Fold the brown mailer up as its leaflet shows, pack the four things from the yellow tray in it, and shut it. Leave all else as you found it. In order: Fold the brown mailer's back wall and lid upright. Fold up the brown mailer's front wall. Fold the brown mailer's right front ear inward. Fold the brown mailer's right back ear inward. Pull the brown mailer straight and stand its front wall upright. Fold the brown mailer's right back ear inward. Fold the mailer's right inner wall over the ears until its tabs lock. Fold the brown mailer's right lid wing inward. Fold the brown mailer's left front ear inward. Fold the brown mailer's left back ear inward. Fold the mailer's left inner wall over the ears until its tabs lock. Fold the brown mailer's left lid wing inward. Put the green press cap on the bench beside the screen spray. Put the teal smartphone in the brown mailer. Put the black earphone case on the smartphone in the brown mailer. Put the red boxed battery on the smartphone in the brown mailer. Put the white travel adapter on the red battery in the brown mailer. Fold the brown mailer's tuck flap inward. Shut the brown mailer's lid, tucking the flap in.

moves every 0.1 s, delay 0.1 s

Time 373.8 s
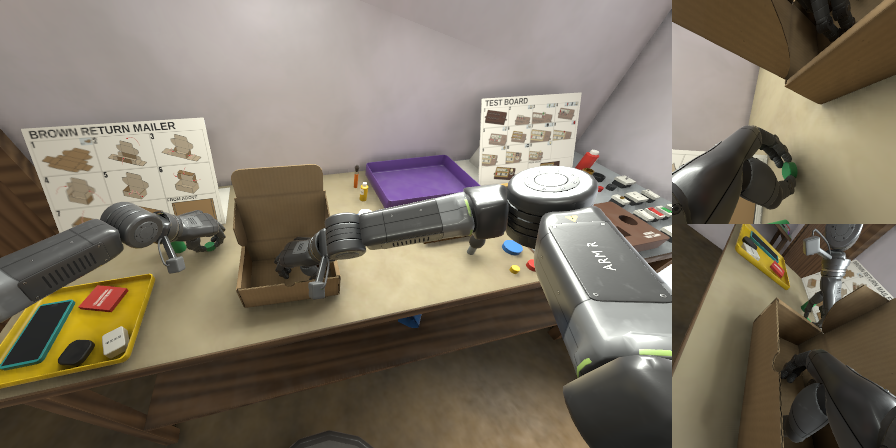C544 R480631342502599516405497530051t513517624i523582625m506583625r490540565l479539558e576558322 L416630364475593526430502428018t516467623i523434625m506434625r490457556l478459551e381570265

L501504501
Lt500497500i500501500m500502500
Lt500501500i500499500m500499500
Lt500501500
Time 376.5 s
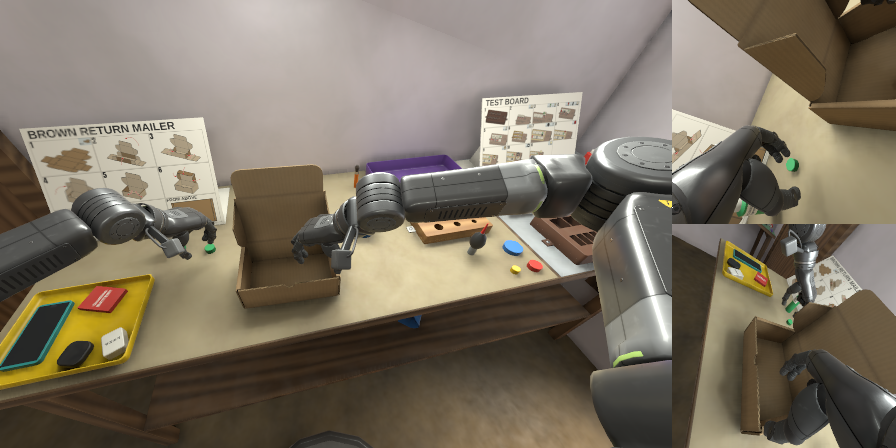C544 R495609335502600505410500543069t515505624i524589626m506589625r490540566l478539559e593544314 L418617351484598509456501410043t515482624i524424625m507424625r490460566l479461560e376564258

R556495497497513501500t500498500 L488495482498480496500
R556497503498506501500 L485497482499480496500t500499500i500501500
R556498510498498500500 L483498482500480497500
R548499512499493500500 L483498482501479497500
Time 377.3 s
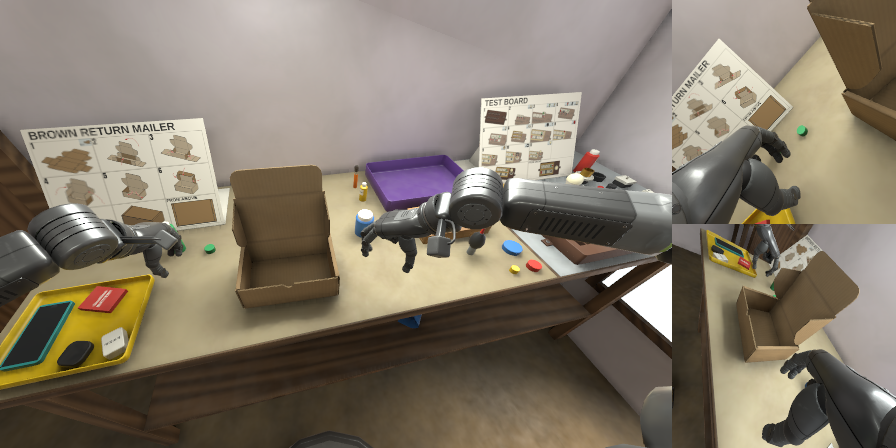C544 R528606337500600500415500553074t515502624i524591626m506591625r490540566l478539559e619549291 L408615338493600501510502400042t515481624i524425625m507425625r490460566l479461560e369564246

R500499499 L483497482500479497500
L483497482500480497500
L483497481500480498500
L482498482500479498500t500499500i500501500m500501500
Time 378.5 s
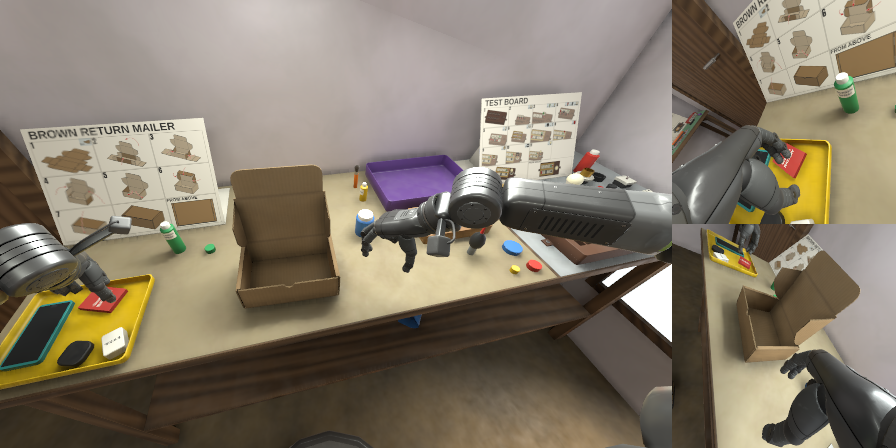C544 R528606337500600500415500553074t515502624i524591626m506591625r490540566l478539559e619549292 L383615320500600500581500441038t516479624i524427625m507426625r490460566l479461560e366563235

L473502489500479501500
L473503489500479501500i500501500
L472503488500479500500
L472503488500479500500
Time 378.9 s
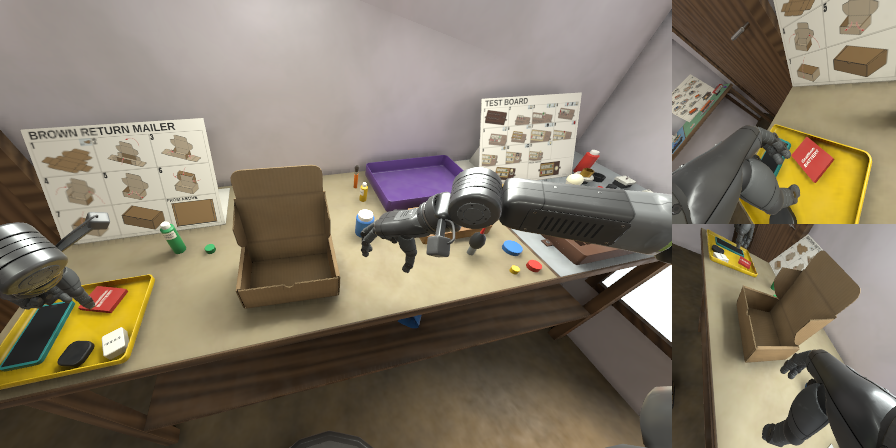C544 R528607337500600500415500553074t515502624i524591626m506591625r490540566l478539559e619549292 L371617315500600500595500469037t516479624i524427625m507427625r490460566l479461560e365563234

L473503488500479500500
L473504488500479500500t499499500m500501500
L473507488500479500500
L472509488500479501500
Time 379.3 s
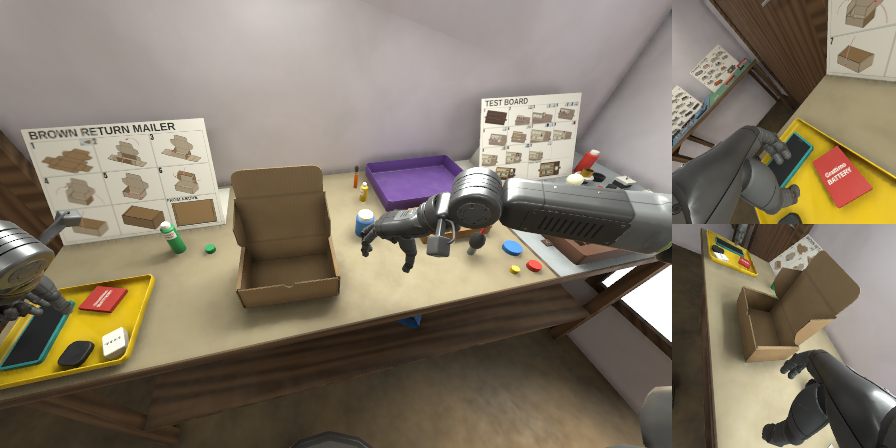C544 R528607337500600500415500553074t515502624i524591626m506591625r490540566l478539559e619549292 L362618311500600500600500493037t515479624i524428625m507427625r490460566l479461560e365564233

L473512488500479501500
L477511490500482500500
L486507494500489500500
hold
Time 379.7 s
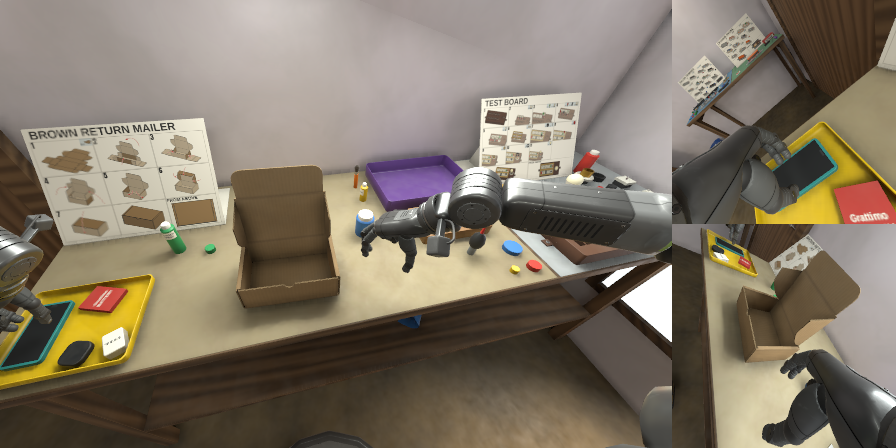C544 R528607337500600500415500553074t515502624i524591626m506591625r490540566l478539559e619549292 L352623307500600500598500520036t515478624i524428625m507428625r490460566l479461560e366565234

hold
hold
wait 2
R501499498 L500498498
R502498497
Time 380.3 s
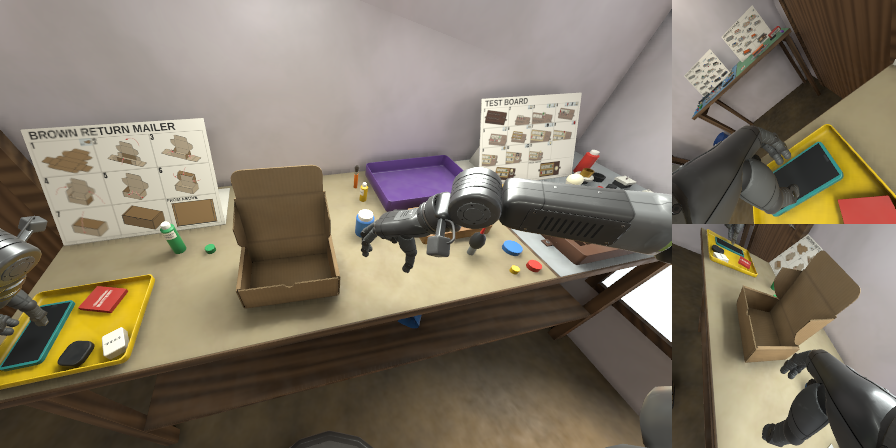C544 R528607337500600500415500553074t515502624i524591626m506591625r490540566l478539559e619549292 L350623307500600500597500523036t515478624i524428625m507428625r490460566l479461560e366566234

hold
L501498499
hold
hold
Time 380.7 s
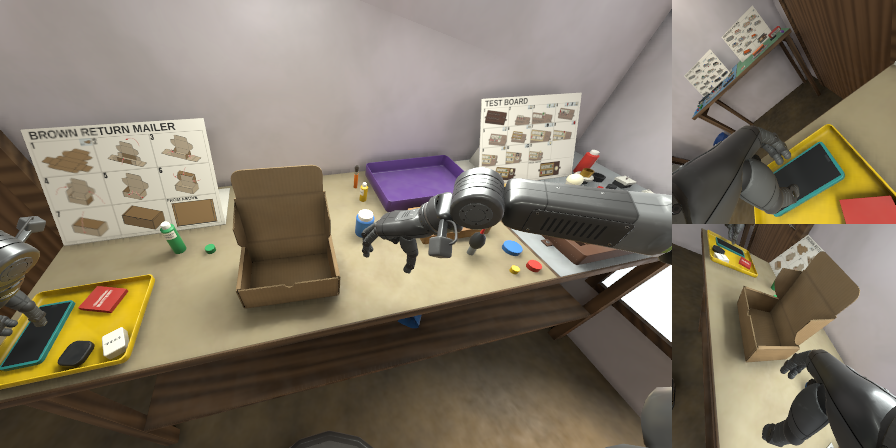C544 R528606337500600500415500553074t515502624i524591626m506591625r490540566l478539559e620549291 L350623306500600500597500523036t515478624i524428625m507428625r490460566l479461560e366566234

L501505500e500498502
L501510500
L501513500
L500511500
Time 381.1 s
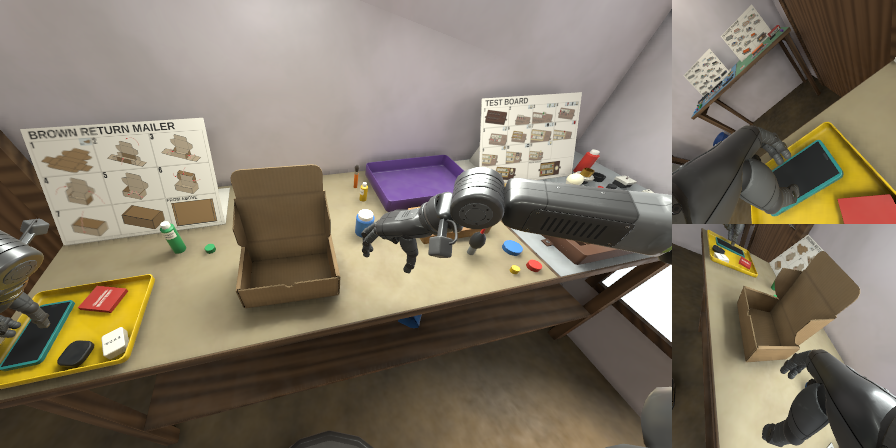C544 R528606336500600500415500553074t515502624i524591626m506591625r490540566l478539559e620549291 L351626306500600500597500523036t515478624i524428625m507428625r490460566l479461560e366566234

L500509499
L501508499
L504504500
L508502501
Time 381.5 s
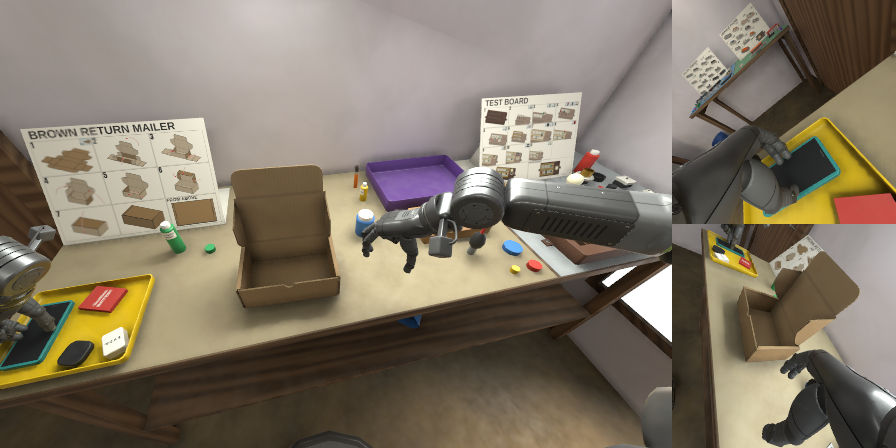C544 R528606337500600500415500553074t515502624i524591626m506591625r490540566l478539559e620549291 L351629306500600500597500523035t514478624i524428625m507428625r490460566l479461560e366567235

L510502502t501501500
L511502503
L508501502t501503500
hold
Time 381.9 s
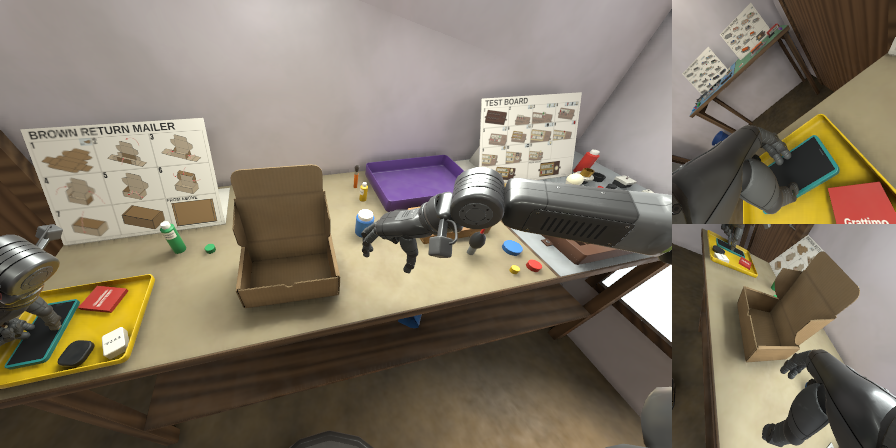C544 R528606337500600500415500553074t515502624i524591626m506591625r490540566l478539559e619549291 L354629307500600500597500523034t515477624i524428625m507428625r490460566l479461560e366567236

L502495499t500504501i500501500m499499500
L501490499t500506501i500498500m499497500
L500488500t500504500m500497500
L500491500i500497500m500497500
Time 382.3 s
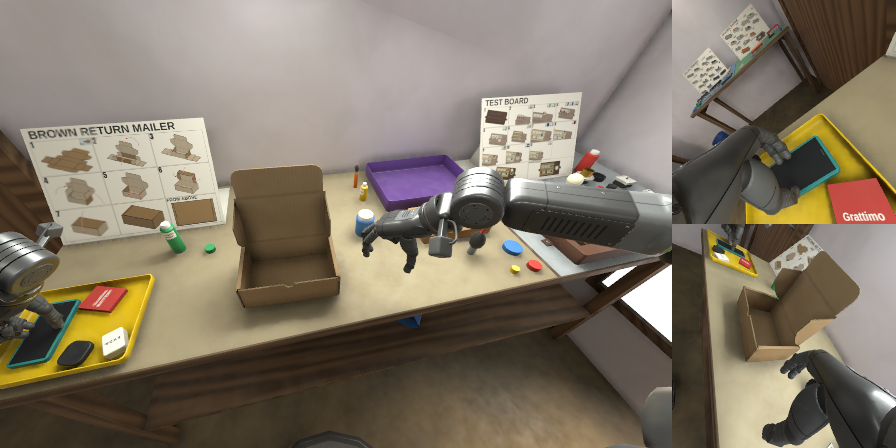C544 R528606336500600500415500553074t515502624i524591626m506591625r490540566l478539559e620549291 L354626307500600500597500523041t515482625i524426625m506426625r490460566l479461560e366566236

L500494499t500502500i500497500m501497500
L500496499i500497500
L500497499t500504500i500496500m500496500
L500497499t500502500m500498500
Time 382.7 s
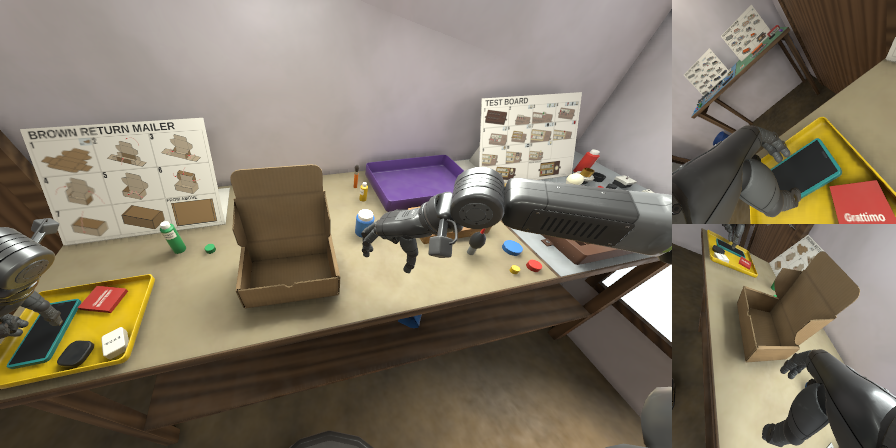C544 R528606336500600500415500553074t515502624i524591626m506591625r490540566l478539559e620549291 L354625307500600500597500523045t515484625i524423625m507423625r490460566l479461560e366566236

L500496499t500505500i500495500m500495500
L500496499t500502500i500498500m500498500
L500496500t500505500i500494500m500494500
L500496500t500502500i500498500m500498500
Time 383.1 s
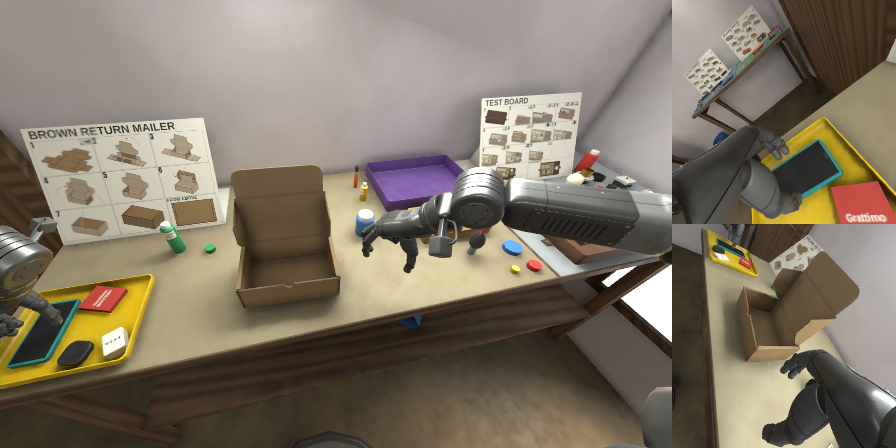C544 R528606336500600500415500553074t515502624i524591626m506591625r490540566l478539559e620549291 L354624307500600500597500523053t515487625i524419625m506419625r490460566l479461560e366566235

L499496500t500506500i500494500m500494500
L499497499t500502500i500498500m500498500
L499497499t500507500i500494500m500494500
L500496499t500502500i500498500m500498500
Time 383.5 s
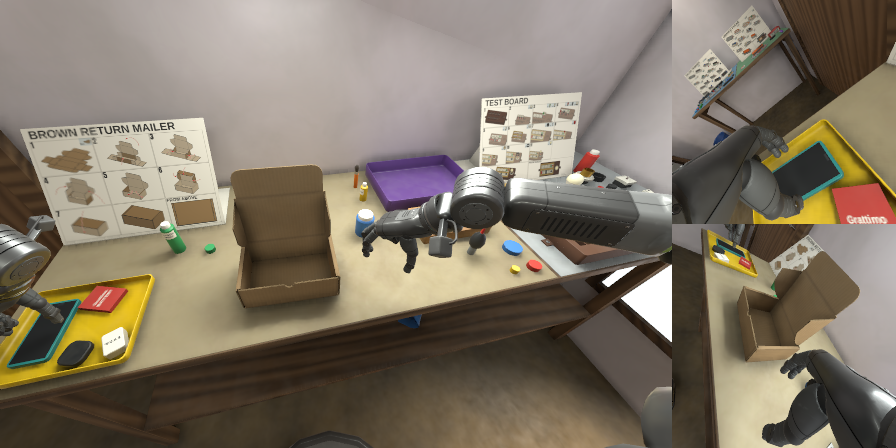C544 R528606336500600500415500553074t515502624i524591626m506591625r490540566l478539559e620549291 L353623307500600500597500523063t515492625i524414625m507414625r490460566l479461560e366566235

L500496499t500507500i500494500m500493500
L500496499
Li500496500m500496500
hold
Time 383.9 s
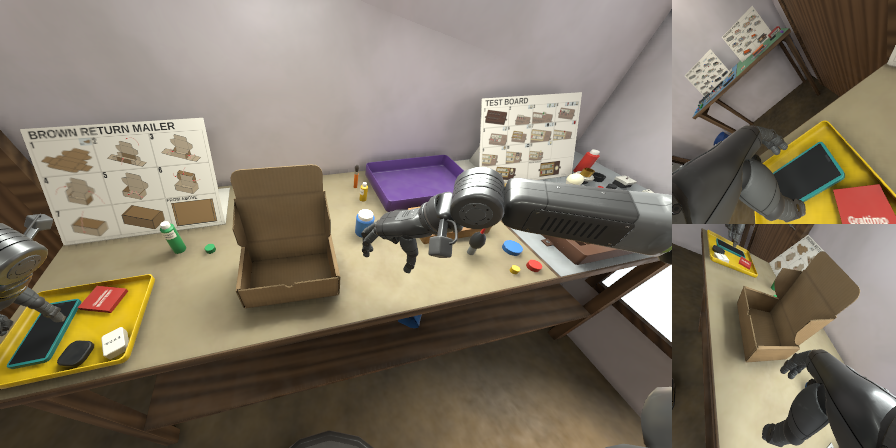C544 R528606336500600500415500553074t515502624i524591626m506591625r490540566l478539559e620549291 L353622307500600500597500523075t515498625i524408625m507408625r490460566l479461560e366565235

hold
L501506500500501500500
L502513500
L502518500
L501516500
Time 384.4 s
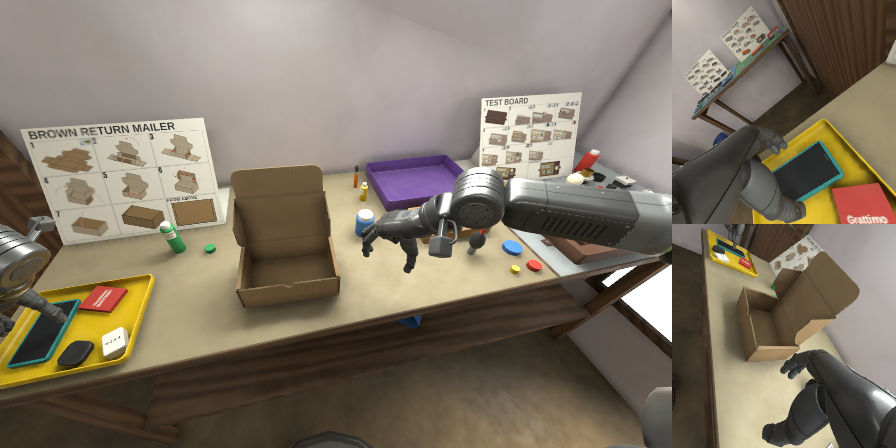C544 R528606336500600500415500553074t515502624i524591626m506591625r490540566l478539559e620549291 L354625307500600500597500522077t515499625i524407625m507407625r490460566l479461560e366567236

L500514500
L501512500
L501509499
L500505499
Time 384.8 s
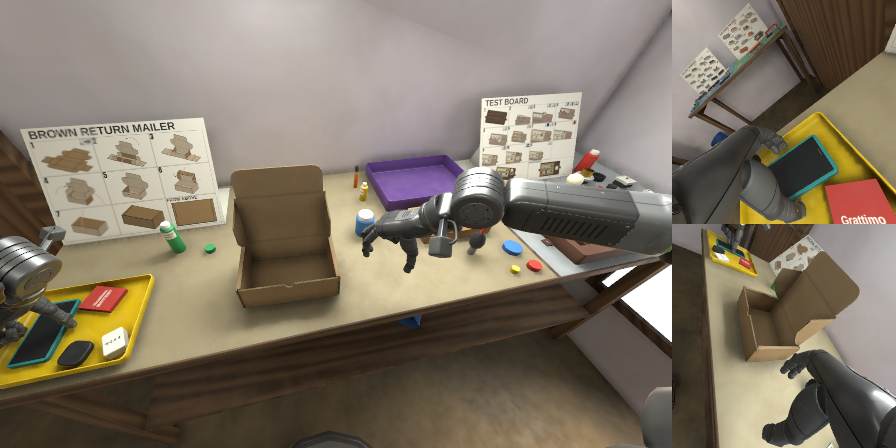C544 R528606336500600500415500553074t515502624i524591626m506591625r490540566l478539559e620549291 L354631307500600500597500523077t515499625i524407625m507407625r490460566l479461560e367568236

L500504499
Lm500499500
hold
Lm500501500
Lt501493500i499503500m500504500r500500499l500500499
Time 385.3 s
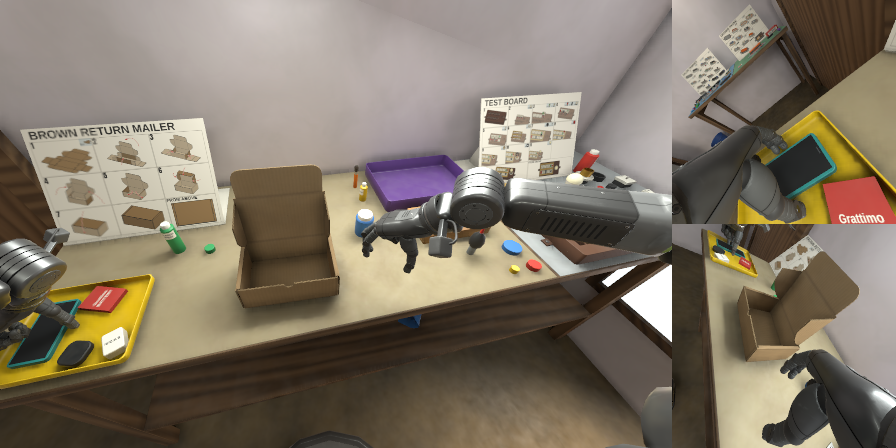C544 R528606337500600500415500553074t515502624i524591626m506591625r490540566l478539559e619549291 L353631308499600500597501523077t515499625i524407625m506407625r490460566l479461560e367569237

Lt501487500i499507500m500507500r500500497l501500497
Lt501483500i499509500m500509500
Lt501483500i500508500m500509500r500500497
Lt501486500i500507500m500509500r500500497l501500497
Lt501486499i500507500
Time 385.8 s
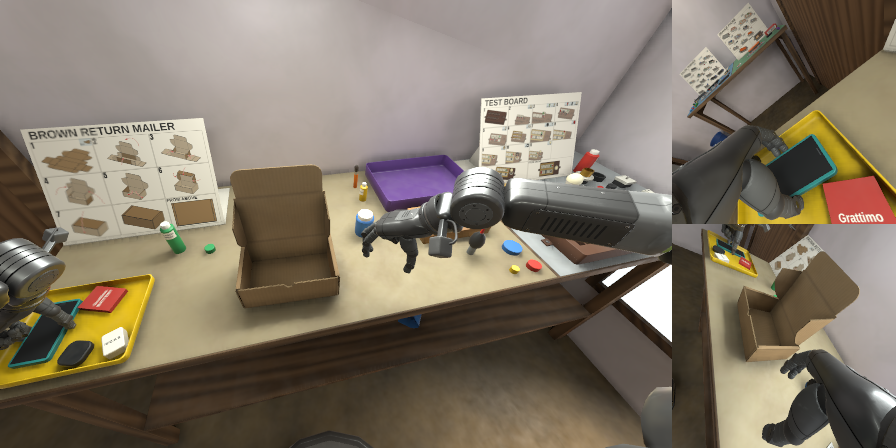C544 R528606337500600500415500553074t515502624i524591626m506591625r490540566l478539559e619549291 L354631308500600500597500522063t515492625i523414625m506414625r490460563l479461557e366568236

Lt500487499r500500497
Lt500485499i500507500r500500497l500500498
Lt500484499i500508500m500507500l500500498
Lm500508499r500499497l500500498
